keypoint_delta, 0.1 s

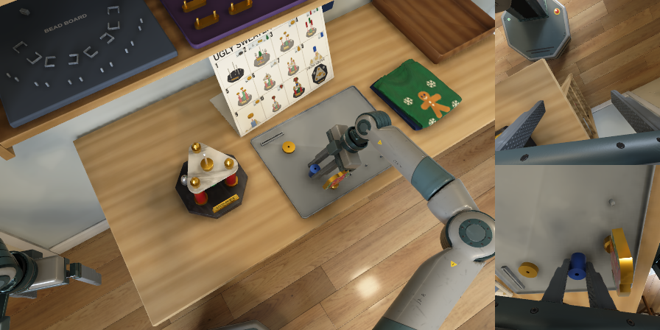R 201 1022 457, -44 89 -9, 21 0 -98, 31. L -407 813 90, 0 100 0, -98 0 -19, 128. Base. Camera 1054, -1 91 42, 100 1 0

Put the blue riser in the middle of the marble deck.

R500485500506499469494499529 L500500500 B500500500
